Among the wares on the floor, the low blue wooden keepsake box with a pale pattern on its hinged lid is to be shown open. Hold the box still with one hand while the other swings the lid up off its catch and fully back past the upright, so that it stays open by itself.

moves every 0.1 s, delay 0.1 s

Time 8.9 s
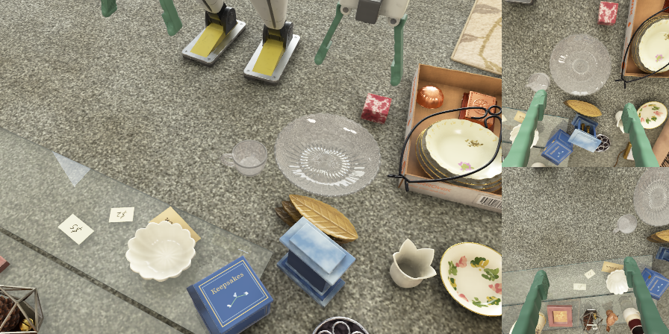C553 R449611415500600500590500457124e419543499 L546626397500600500590500457124e562541475

hold
R501500498499498499500 L498500498
R502499495497496499500 L495499494499501500500
R503498492494492498500 L492498488498502500500
R504497489492489497500 L488498484497503500500
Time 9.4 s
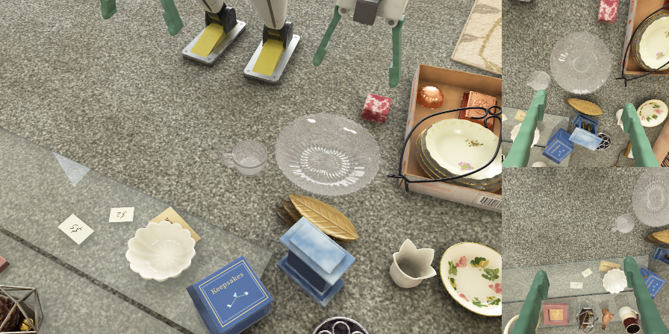C553 R450611414501600498592498460124e419544499 L545626396500600499590500456124e562541474

R505497488491487496500 L485498480497503500500
R505497487490486496500 L483497477497504500500
R505497486489486495500 L482497474496505501500
R505497487490487495500 L481497474496504501500
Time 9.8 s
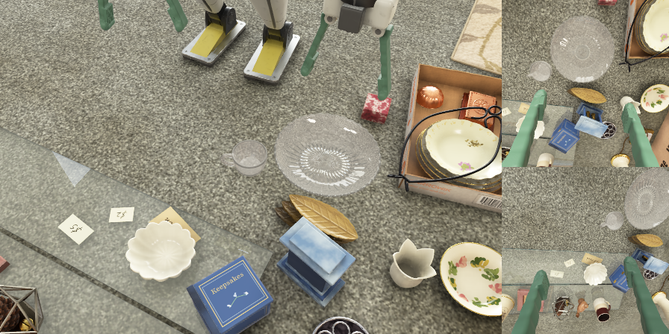C553 R452610409508599485597489479124e419544503 L538625388500600495588497452124e565542467

R506497487490487496500 L481497474496504500500
R506497487490486496500 L480497475496505500500
R505497487490486496500 L481497475496505501500
R505497487490487496500 L481496474496504501500
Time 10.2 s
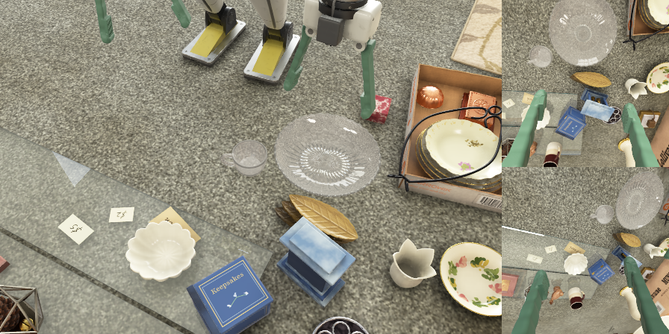C553 R454608402520594472598481505124e422544507 L528623375499599489583495445124e567542457

R505497486490487495500 L481496474496504500500
R506496486490486495500 L481497475496504500500
R506496487490486496500 L481497475496504501500
R506496487489487496500 L481496474495505501500
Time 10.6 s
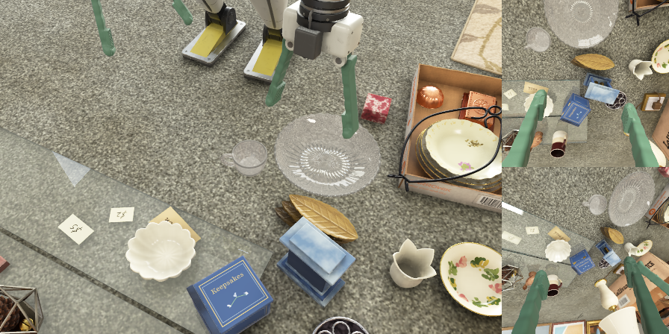C553 R457607396533587464593477529124e426544506 L520622364498599483580491441124e567542446

R505497488490487496500 L481497474495505500500
R505497488490486496500 L481497474496504500500
R506497487490486495500 L480497475496504501500
R505496488490486495500 L480496475496504501500
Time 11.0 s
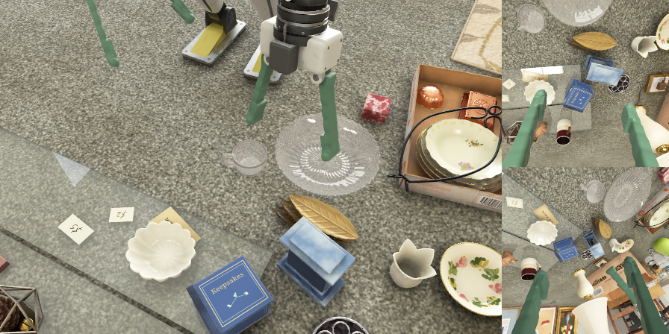C553 R459605390546579459583478551124e425543502 L511620352496597477576488436124e566541435

R505496488490486496500 L481496475496505501500
R506496488491486496500 L481497474496505500500
R506496488491487495500 L481500474496505500500
R505496488490487495500 L482503474495505501500
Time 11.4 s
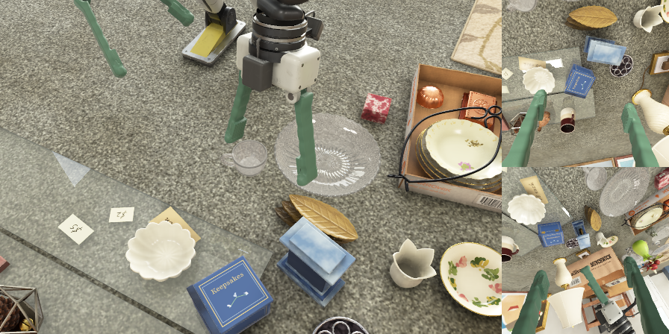C553 R462603385560569459568483571124e419542493 L502619341494596471571484431124e563539425

R505497488490486496500 L483508475494506501500
R506496488490486496500 L485513476494507501500
R506496489490486496500 L488517479494507501500
R505497489491486496500 L491518483494506500500
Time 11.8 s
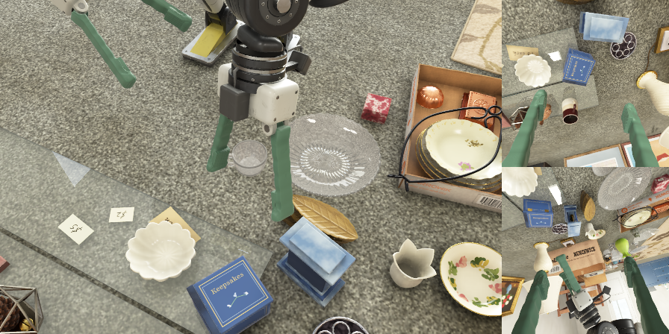C553 R464602380572558463551491586124e411539481 L495624329490593464564479427124e559536415

R503497490492488496500 L494517488495505500500
R503497492493491497500 L496514491496504501500
R502498496496494498500 L498509496
R501499498 L499503499499501500500
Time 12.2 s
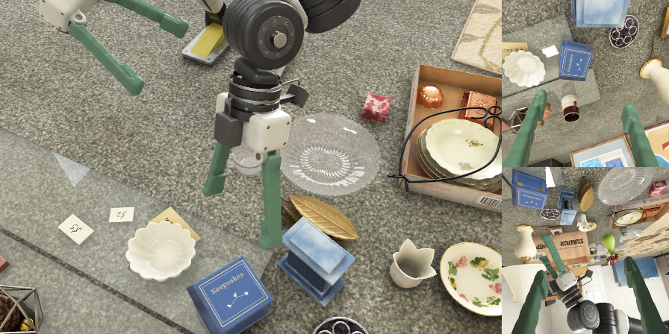C553 R466601376580551469537499593124e405532467 L493630325488591459560474424124e556534410

hold
hold
hold
R500502500 L500502500
R500508501e497510502 L500508500e501508500
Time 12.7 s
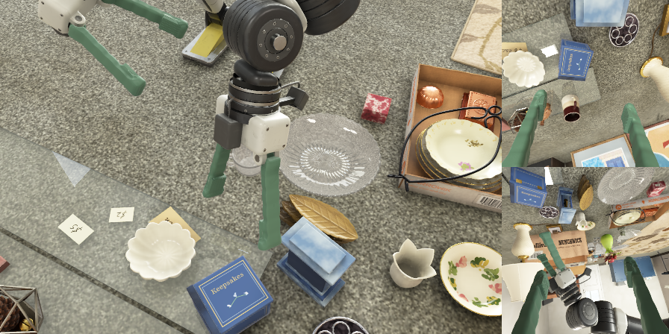C553 R466600375581550470535500594124e404530464 L493631324487590459559473424124e556534410

R500514501e495520504 L500515501e501518502
R500521501e495527504 L501521502e501525504
R500524500e494526501 L500523500e500526503
R500526500e494526500 L500526500500500500500e498526502
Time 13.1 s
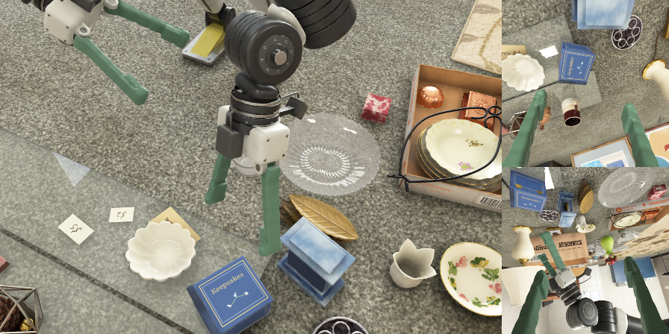C553 R466607376581550470535499594124e402537465 L493637325487590459559474424124e556541410

R500523499e495526501 L500523500e500525501
R500520499e496527503 L500520500e502525501
R500519500e496527503 L501519499e502525501
R500519500e496526503 L500520500e501524501
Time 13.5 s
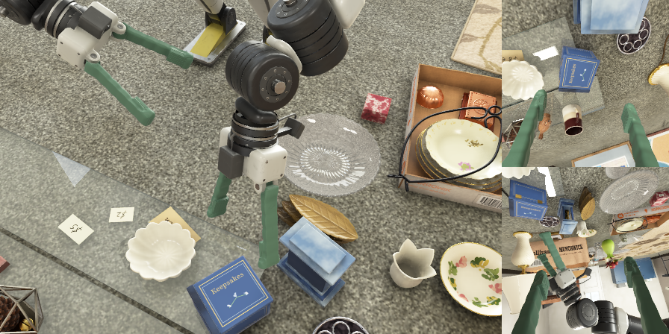C553 R466617376581550470535499594124e400548465 L493648325487590459559474424124e556552411

R500518499e496525503 L500518500e502523501
R500518500e496524502 L500518500e502523501
R500518500e495524502 L500518499e501522501
R499519500e495523501 L499518499e500522501
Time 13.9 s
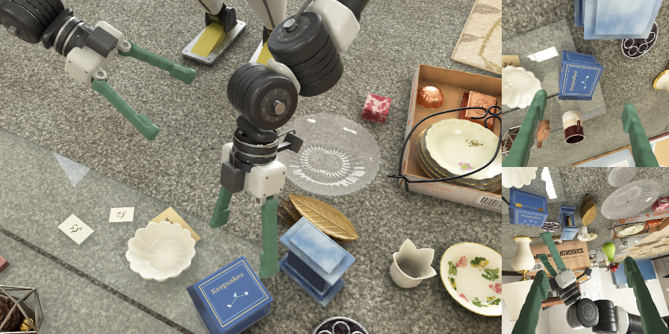C553 R466625376581550470535499594124e398560466 L493656325488590459559474424124e556563411

R499519500e496522501 L499518499e500521501
R500519500e496520500 L499519499e499520501
R501519499e495518500 L500519499e499519501
R500517499e494517500 L500517500e500518502
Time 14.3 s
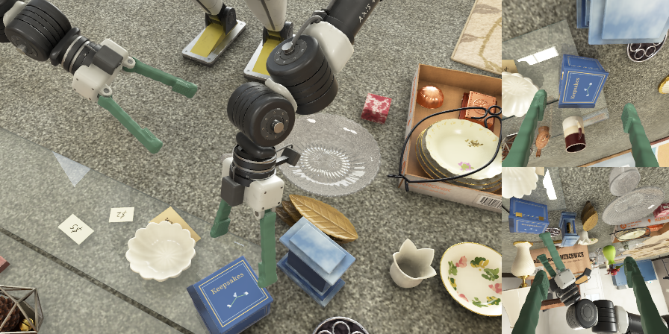C553 R466634376581550470535499594124e396569467 L493665324487590459559474424124e556572412

R499514500e494516501 L500514500e500517503
R500509500e495510501 L500509500e498510503
Re497502500 L500504500
hold
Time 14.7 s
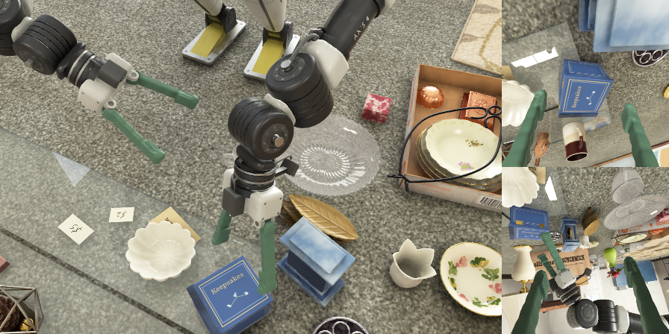C553 R466641375581550470535499594124e394576467 L493671324487590459559474424124e556579413

R499501500
hold
L500500500
L499504498
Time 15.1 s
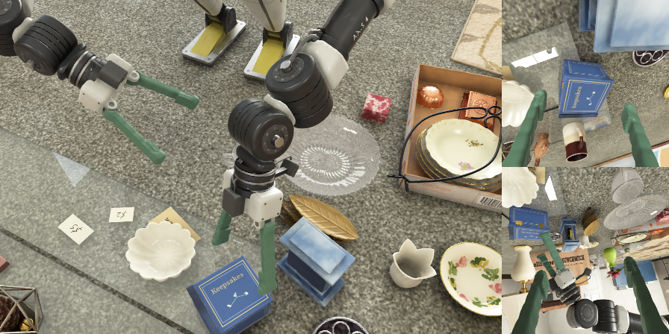C553 R466641376581550470535499594124e394576466 L493671324487590459559474424124e555579413

L498515493499500501500
L496524489
L496527487
L496525487
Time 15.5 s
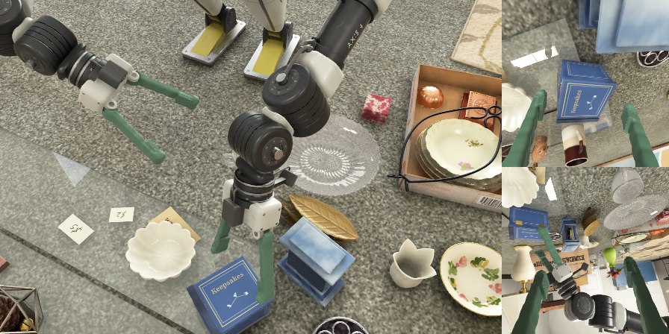C553 R466641375581550470535499594124e394576466 L492676322487590458559474424124e551578410

L497522490
L498516493
L499507497
L500501499
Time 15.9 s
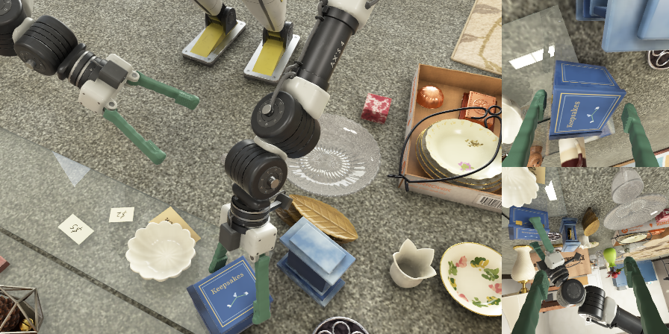C553 R466641375581550470535499594124e394576466 L490686317487590458559473424124e541576403

L500500500500500500465
hold
hold
hold
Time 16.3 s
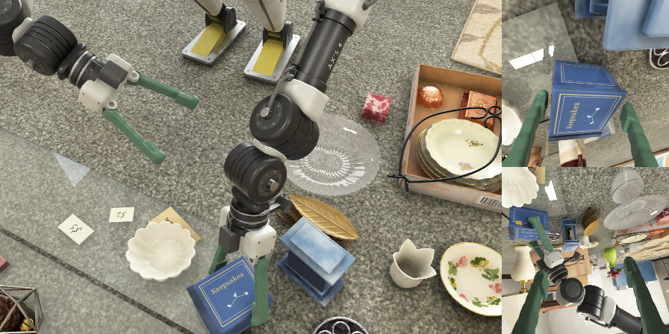C553 R466641375581550470535499594124e394576466 L490687316486590458559473424114e540576403

hold
hold
hold
hold
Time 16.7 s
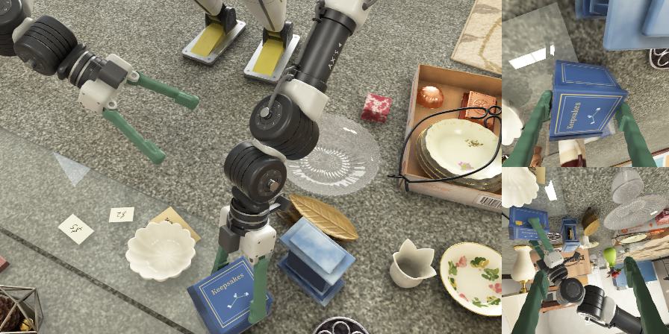C553 R466641375581550470535499594124e394576466 L490687316486590458559473424105e540576403

L500489500
L500476500
L500462500
L500453500
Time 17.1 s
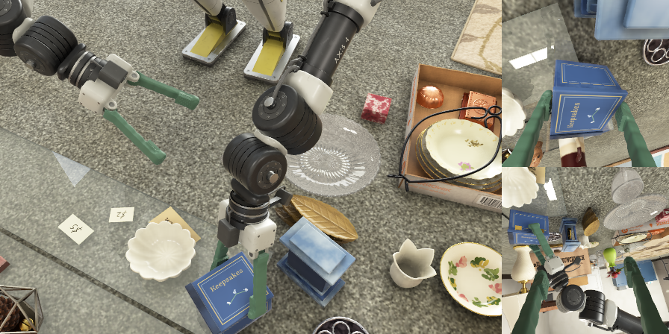C553 R466641375581550470535499594124e394576466 L490680317487590458559473424104e544577404

L500449503500502500500
L500447507500505500500
L500450515500509500500
L499456524500513501500
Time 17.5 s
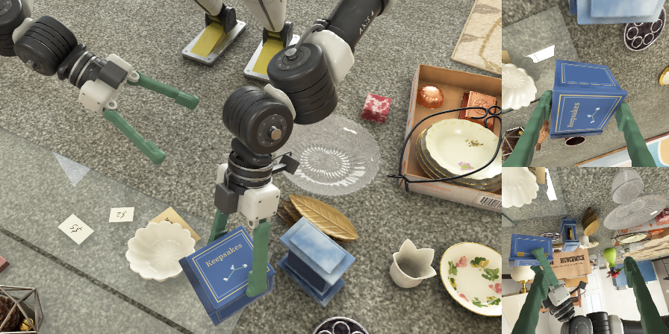C553 R466641375581550470535499594124e394576466 L490658319485590459555473421104e555578410

L500467530500516500500
L500478532500518500500
L499485534500519500500
L498489535501519500500
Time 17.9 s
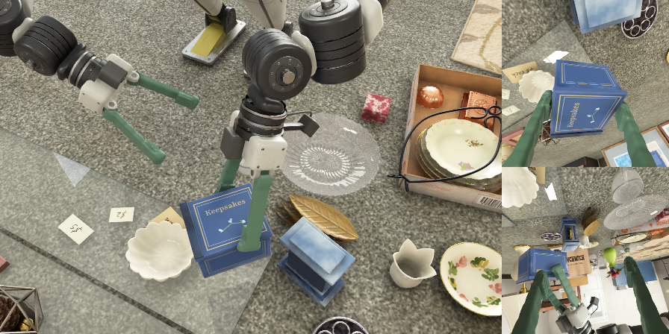C553 R466641375581550470535499594124e394576466 L490644333475590464534473410103e563579419

L498490535501518500500
L499490534501518500500e514497507
L499490534500519501500
L499490535501519500500
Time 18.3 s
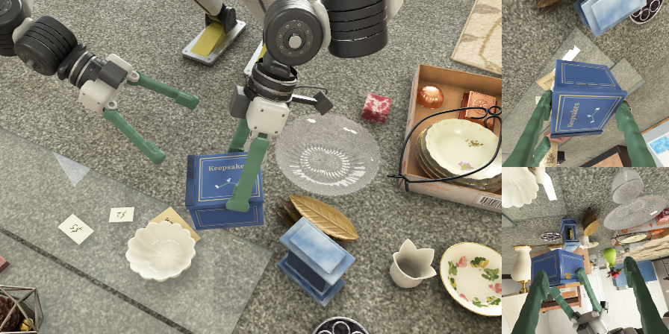C553 R466641376581550470535499594124e394575466 L490639348467590472508472404103e569579424

L498490535501519500500
L499491534501518500500
L499492527501514501500e515493494
L499494518501510501500e516491489
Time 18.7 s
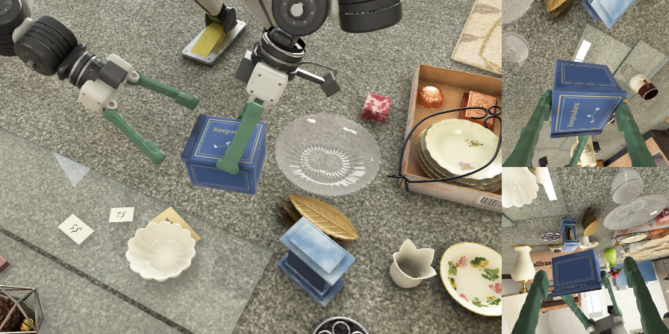C553 R466641375581550470535499594124e394575466 L490635362461590481482472406103e575576425

L499498510501506500500e511493490
Le504497495
hold
hold
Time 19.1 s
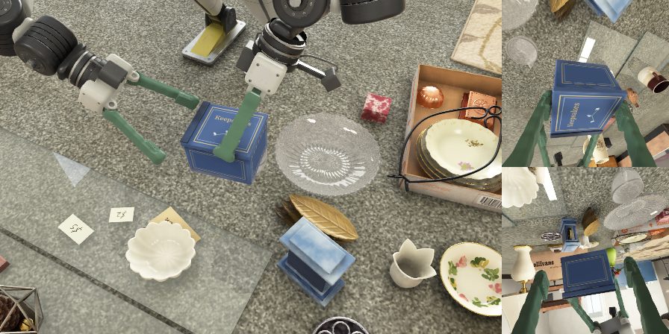C553 R466641375581550470535499594124e394575466 L490634366459590485475473407103e580574422

R511505495498499499500 L500499500
R522510490496498497500
R528510489497498497500
R528508490
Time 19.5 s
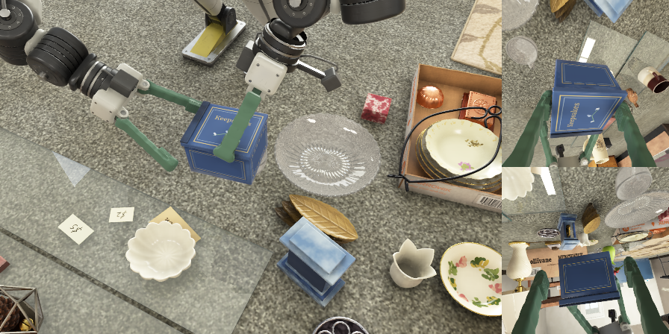C553 R472644373583546470533502594124e397574461 L490634366459590485475473407103e580574422

R526505491499500500500
R520504492
R511503496
hold
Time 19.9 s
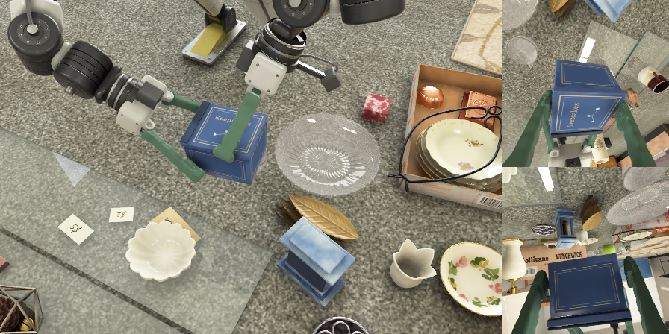C553 R483646369584545470533503595124e404569453 L490634366459590485475473407103e579574422

hold
R500500500500500500461
hold
hold
hold
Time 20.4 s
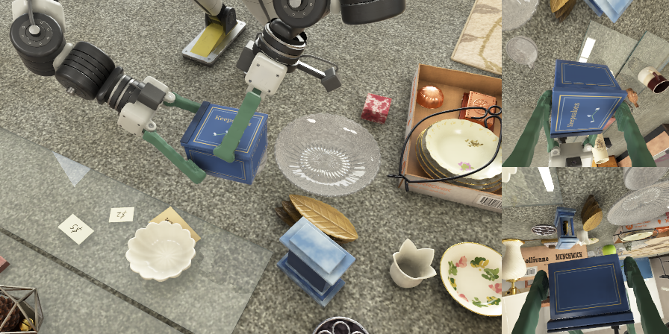C553 R483646369584546470533503594121e405569452 L490634366459590485475473407103e580574422

hold
hold
hold
hold
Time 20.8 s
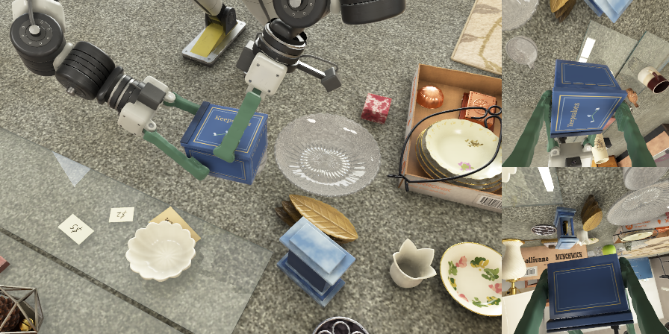C553 R483646369584546470533503594105e405569452 L490634366459590485475473407103e580574422

L500500501500500500512
hold
R500499500 L500500500
hold
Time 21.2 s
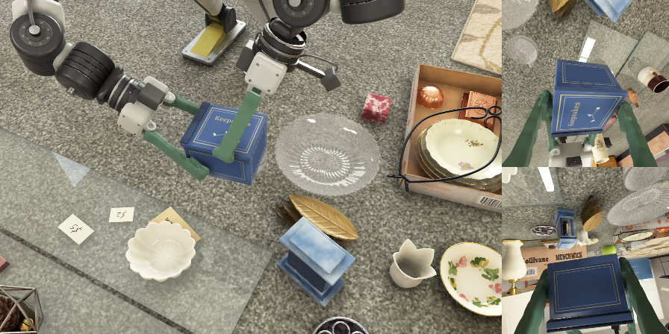C553 R483646369584546470533503594105e405569452 L490634366459590485475473407112e580574422

hold
hold
L499498501507502498500e496494471
L499497502513505495500e491485443
L501497502515505493500e496473431
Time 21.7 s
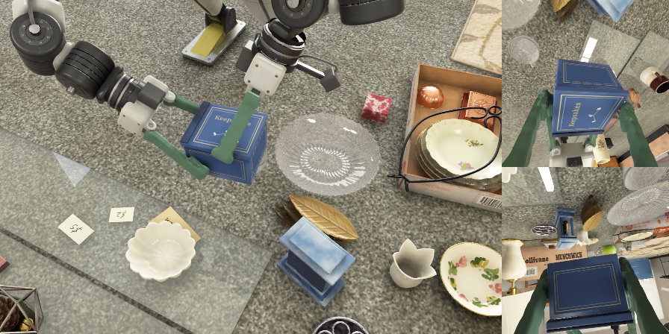C553 R483646369584546470533503594105e405569452 L489634366460591489474477406116e579573417

L503497502515505493500e500465432
L504497502515505493500e497463438
L503498502515505494500e491463445
L503498502515505493500e485465452
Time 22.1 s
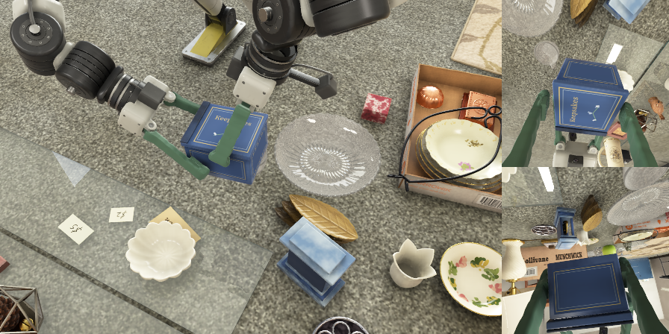C553 R483646369584546470533503594105e405569452 L490633367469595511466500406116e577560389

L503498502515505493500e479467456
L503498501516505493500e474468460
L503498501516505493500e468470464
L502496501516505493500e464470468
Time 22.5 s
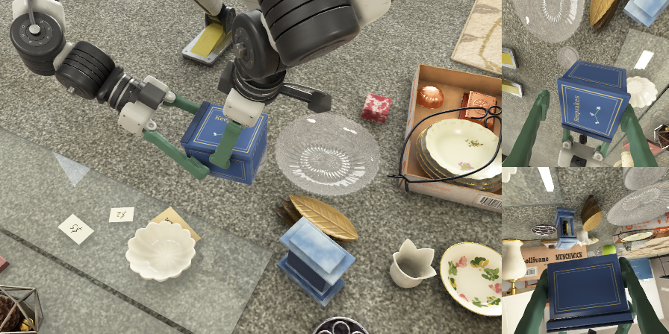C553 R483646369584546470533503594105e405569452 L491632368481592535460525412116e568545370

L502489500514505494500e464468471
L502482498511504495500e470469476
L501481499508502497500e481475484
L500483501505501498500e490482490
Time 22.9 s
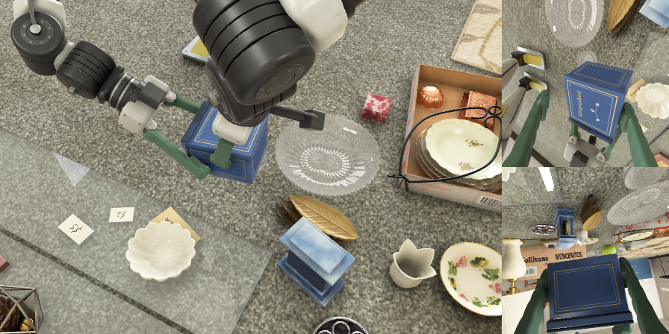C553 R483646369584546470532503595105e405569453 L492628367492584554458546422116e553531357

L501486504502501499500e500487494
L501487507500501500500e508490497
L502486510497500501500e518488498
L502485512495498502460e526485499
